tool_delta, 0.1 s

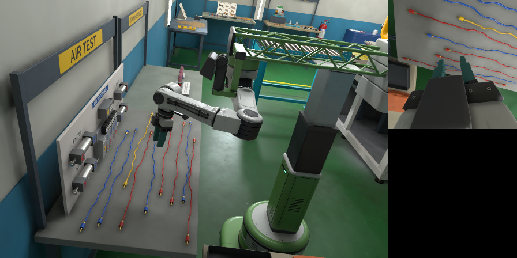R -69 683 1088, -14 99 -6, -43 0 90, 38. Base. Camera 953, 6 49 87, 99 -12 0

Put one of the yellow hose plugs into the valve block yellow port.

R516513528504507481487 B500500500
